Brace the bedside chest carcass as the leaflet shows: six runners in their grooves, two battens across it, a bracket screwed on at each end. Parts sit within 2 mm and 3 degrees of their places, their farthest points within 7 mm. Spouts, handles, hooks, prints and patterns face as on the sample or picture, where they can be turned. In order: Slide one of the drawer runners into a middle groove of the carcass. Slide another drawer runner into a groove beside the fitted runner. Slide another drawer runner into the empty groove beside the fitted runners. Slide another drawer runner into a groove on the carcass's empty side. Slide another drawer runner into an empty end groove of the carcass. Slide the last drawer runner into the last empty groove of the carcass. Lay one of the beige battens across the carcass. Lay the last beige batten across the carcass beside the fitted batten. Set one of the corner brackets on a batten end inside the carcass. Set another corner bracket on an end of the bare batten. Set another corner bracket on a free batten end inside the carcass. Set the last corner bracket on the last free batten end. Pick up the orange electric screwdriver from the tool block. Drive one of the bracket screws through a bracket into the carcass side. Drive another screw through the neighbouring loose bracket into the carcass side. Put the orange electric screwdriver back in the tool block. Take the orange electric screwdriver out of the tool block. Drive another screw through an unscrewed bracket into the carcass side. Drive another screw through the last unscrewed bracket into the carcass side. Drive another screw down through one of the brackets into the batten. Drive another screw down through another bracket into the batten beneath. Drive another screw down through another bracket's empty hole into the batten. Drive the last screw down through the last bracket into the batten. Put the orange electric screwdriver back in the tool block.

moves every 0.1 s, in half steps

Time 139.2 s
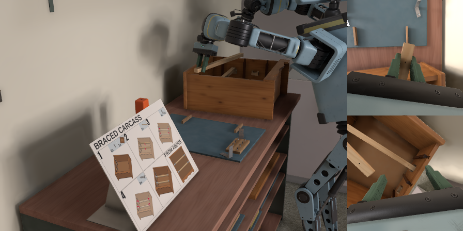C521 R583614814467594510466478591090e675567830 L531631728477592468422502562021e563576669

L580500563495450507500
L563500548497462506500e508480566
L539500530498476504500e510476543
L520498516500488502500e506484524
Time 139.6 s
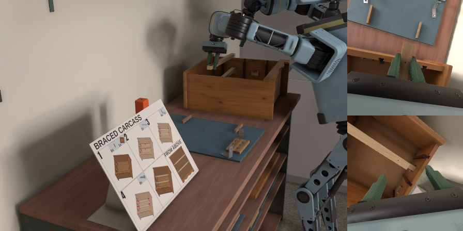C521 R583614814467594510466478591090e675567830 L543631737482590460409500541021e565572684

Le503494508
hold
hold
L500500500
B499499500
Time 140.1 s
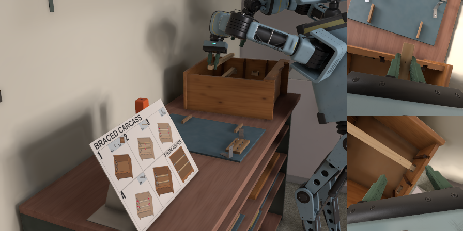C521 R583614814467594510466478591090e675567830 L543631738482590460408500540021e565571685

B494495500
B485488500
B475481500
B467474501
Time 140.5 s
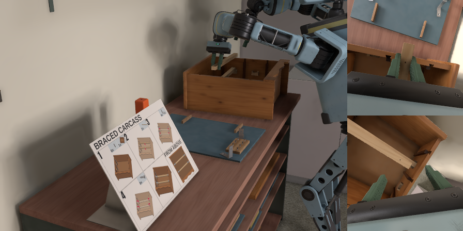C521 R590615814467594510466478591090e683567830 L550632737483590460408500540021e573571684

B463471501
B463471501
B467474500
B474480500
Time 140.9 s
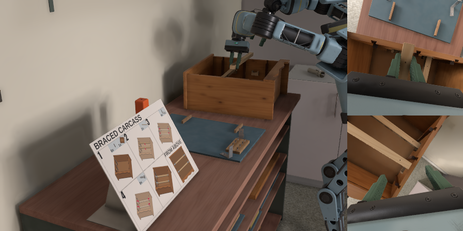C521 R611614813467594510465478591090e703567829 L571631736482590460408499540021e593571683

B484488500
B494495500
hold
hold
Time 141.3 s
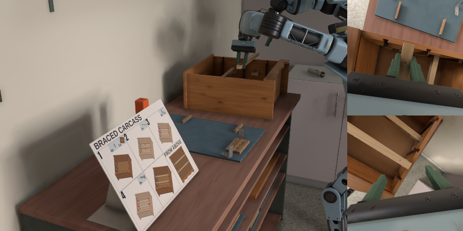C521 R617614813467594510465478591090e709567829 L576631736482590460408499540021e599571683

hold
hold
hold
hold
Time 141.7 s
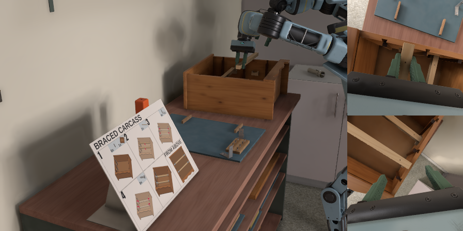C521 R616614813467594510465478591090e708567829 L576631736482590460408499540021e598571683

hold
R497502486 L501508506504500498500
R493502471500500502500 L503518512506500497500
R490504459502500504500 L503524512506500495500
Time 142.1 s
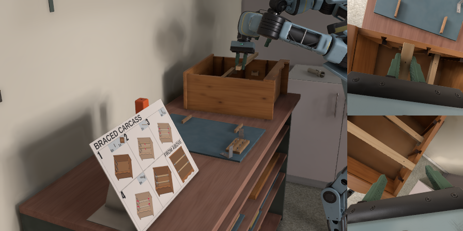C521 R615615810466594510466478591090e707567828 L576633737483591462408500540021e598572683

R488506455 L501524512506502495500
R488506461500500502500 L501520510506502497500
R491504471 L501514506
R496502484
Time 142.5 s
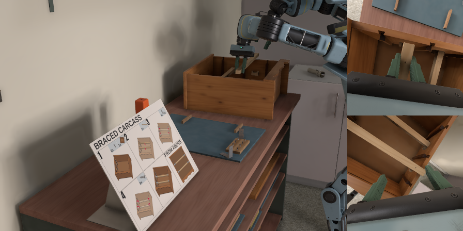C521 R613616801465593511466476591090e704566824 L577638739485592465409500541021e598574684

L500500502
hold
hold
L500506498504500498500
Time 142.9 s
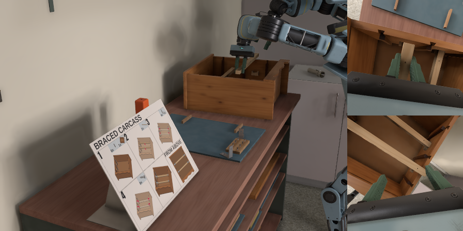C521 R613616801465593511466476591090e704566824 L577638739485592465409500541021e598574684

L500514496
L497524494506498495500
L497534492510498495500
L497544492510498495500
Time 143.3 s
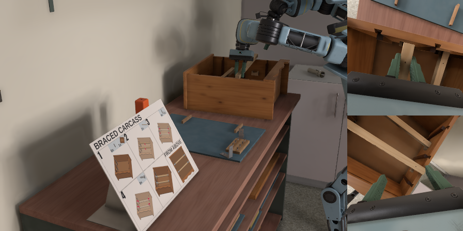C521 R613616801465593511466476591090e704566824 L576644738488595470408501540021e596577681

L497546494510500495500
L497544494
L500538496502500500500
L500530496496500502500
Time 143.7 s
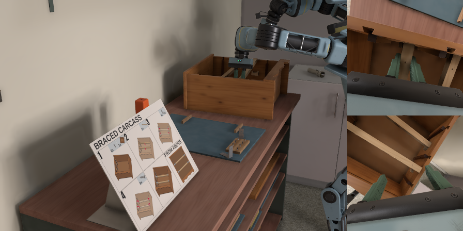C521 R613616801465593511466476591090e704566824 L576653737489595472408501540021e595582679

L498518498492500505500
L498512498488500505500
L500508496488500505500
L500506498492500503500
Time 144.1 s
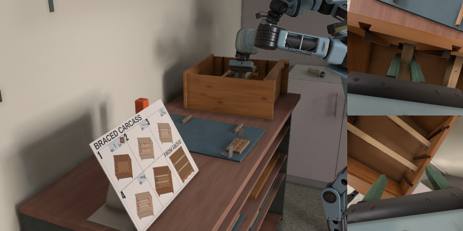C521 R613616801465593511466476591090e704566824 L576656736485592464408501540021e595583683

L500504498494500503500
hold
hold
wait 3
L500498498502500500500
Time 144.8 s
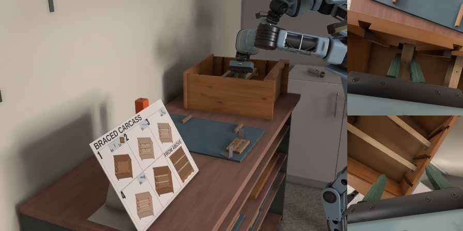C521 R613616801465593511466476591090e704566824 L576656736485591463408501540021e595583684

hold
L500500496502500498500
L500502496502500498500
L500506496
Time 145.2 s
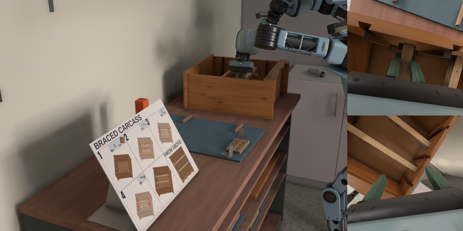C521 R613616801465593511466476591090e704566824 L576656736485592464408501540021e595583683

L500510496
L500512496
L498514498
L498514498
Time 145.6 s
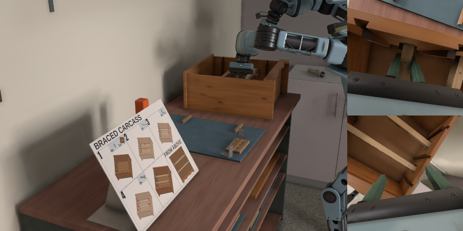C521 R613616801465593511466476591090e704566824 L576659736485592464408501540021e595584684

L500512498
L500508496
hold
hold
L500500500
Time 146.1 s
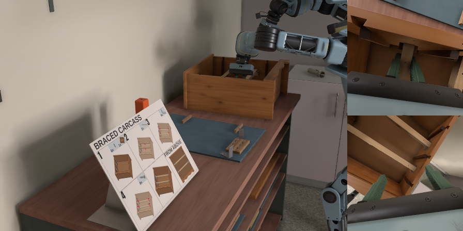C521 R613616801465593511466476591090e704566824 L576660736485592464408501540021e595585684

hold
hold
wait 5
L500500500500500500519
hold
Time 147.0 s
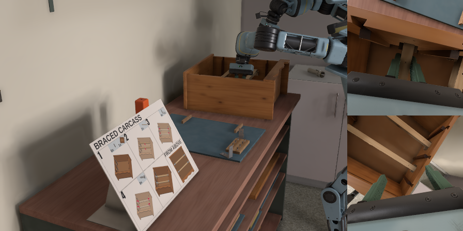C521 R613616801465593511466476591090e704566824 L576660736485592464408501540028e595585684

hold
hold
L500498500
L500490498
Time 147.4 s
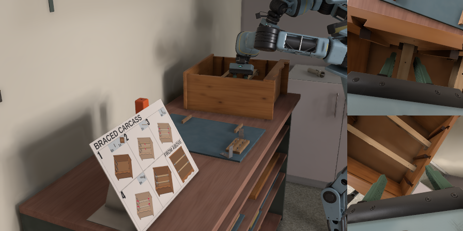C521 R613616801465593511466476591090e704566824 L576659736485592464408501540040e595585684

L498476498
L498452498
L500428500
L502406502
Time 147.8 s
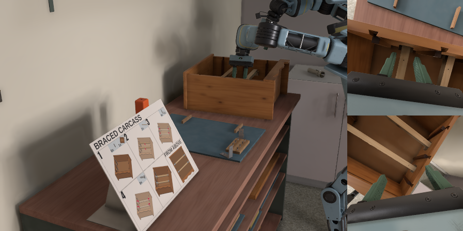C521 R613616801465593511466476591090e704566824 L576647736485592464408501540040e596581682

L502398500
L502410500
L500432500
R500500500 L500458500
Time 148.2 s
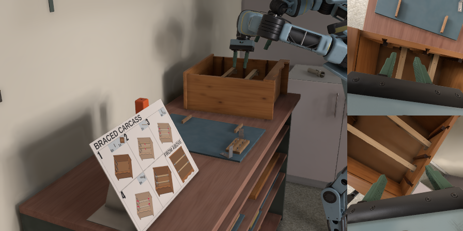C521 R613616801465593511466476591090e704566824 L576629736485592464408501540040e598573681

L500480500
hold
hold
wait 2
B501503502
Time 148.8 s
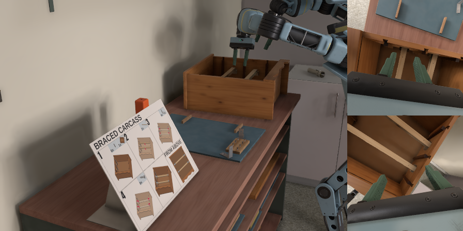C521 R613616801465593511466476591090e704566824 L576628736485592464408501540040e598572681

L500500500 B502506503
B503508504
B503511506
B504513507
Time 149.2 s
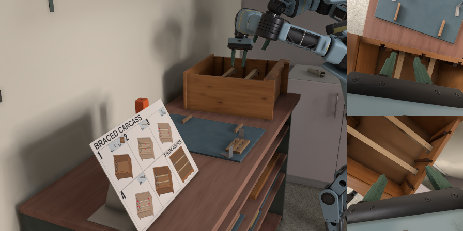C521 R609616798464593510465476591090e699566822 L572628732486592463408501539040e595572677

B505516508
B506518510
B506520512
B507523513
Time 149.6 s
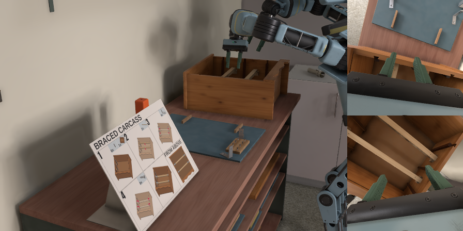C521 R599616790464593509462476589090e689566817 L565628723487592463407501536040e590572669

B507525513
B508527514
B509529516
B509530517
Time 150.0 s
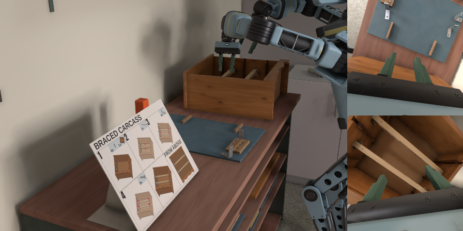C521 R586616777464593508458476588090e674566808 L555627709488592462405501532040e582572656

B510532517
B510534518
B510535519
B511536520
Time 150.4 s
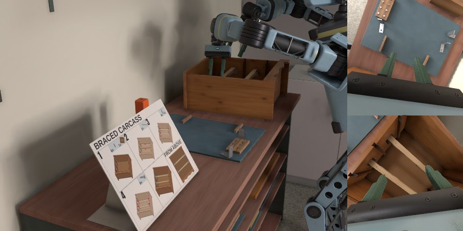C521 R570616761463593506453476585090e656566796 L542628691491592462404501527040e572572639

B511537520
B511538520
B512539521
B512539521
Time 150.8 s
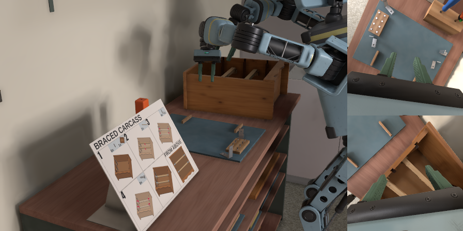C521 R553616741463593503448476582090e637566782 L530628670493592461402501520040e563572620

B512539521
B511539521
B511539522
B512539522
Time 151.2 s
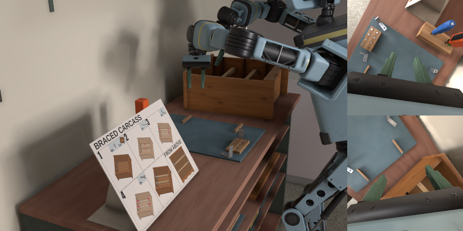C521 R536616719463593501443476578090e618566766 L518628647496592461401501514040e554572599

B512539521
B511538520
B511537520
B511536520
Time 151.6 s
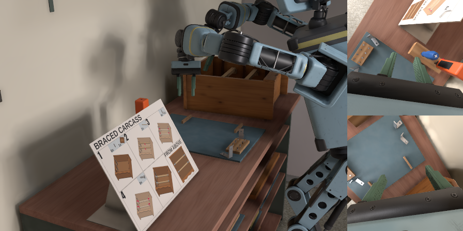C521 R522616697463593499438476575090e600566749 L508628624498592461400501508040e547572579

B511535519
B510534518
B510533518
B509531517
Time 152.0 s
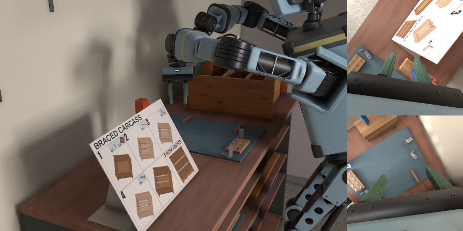C521 R510616677463593497434476571090e585566733 L500628602500592461400501502040e542572560

B508529516
B508527514
B508525513
B507523512
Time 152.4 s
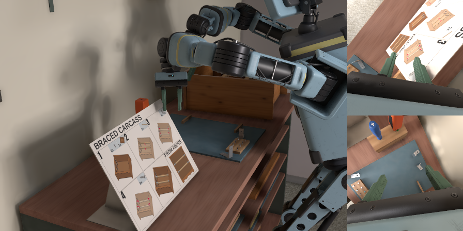C521 R501616660463593495430476568090e574566719 L495628585502592461400501497040e539572545

B506521512
B506518510
B505516509
B504514507
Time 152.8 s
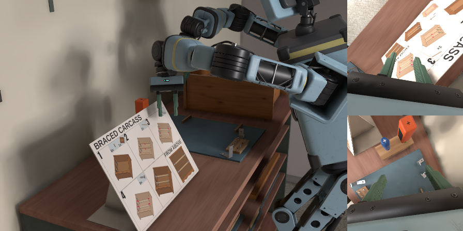C521 R496616648464593494428476565090e566566710 L492628573503592461400501494040e537572534

B504511506
B503508505
B502506503
B501503501
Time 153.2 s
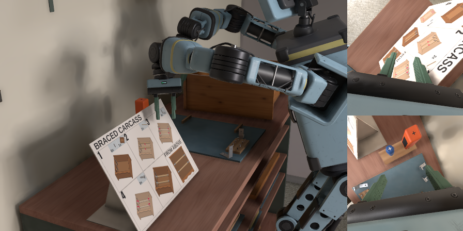C521 R493616642464593493427476564090e563566705 L491628567504592461400501493040e536572529

hold
hold
R499506508496510498500
R497514514493522495476
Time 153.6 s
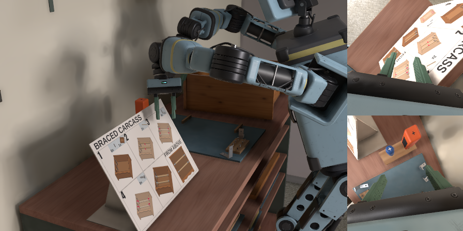C521 R493616643464593493429477567090e562566705 L491627567504592461400501493040e536572529

R494524525487538491500
R491534537483556488500
R490542547478572484500
R491546551476582482500
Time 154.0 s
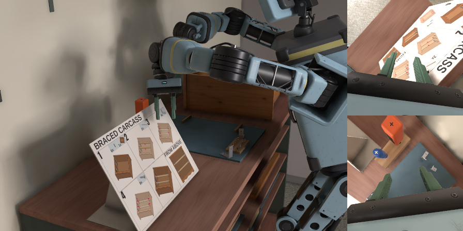C521 R491623650470595495461493592066e562570708 L491628567504592461400501493040e536572529

R489550555478586482500
R489550555480588484500
R491550553482588484500e497520510
R489550555484588483500e497518506
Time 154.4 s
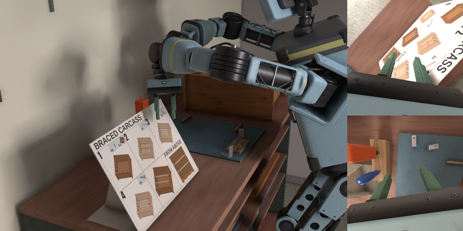C521 R489634662479598497526509596066e561575712 L491628567504592461400501493040e536572529

R489550555487588485500
R489550553489588485500
R489546555491588485500
R489550555493588485500
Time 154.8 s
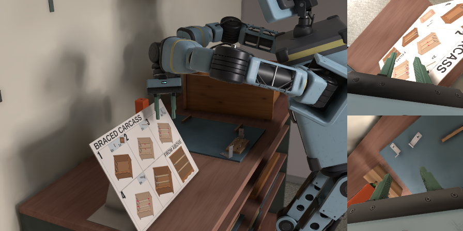C521 R487645674489599498581510557066e560581712 L491627567504592461400501493040e536572529

R489550553495588486500
R491550551497586488500
R492550545499576490500
R493548537499560490500
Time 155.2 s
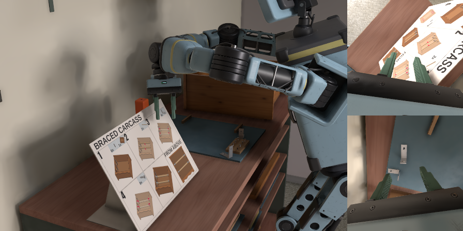C521 R485656686497600500600503497066e558588711 L491628567504592461400501493040e536572529

R496540522499538494500
R497530512500522498500
R499516506
hold
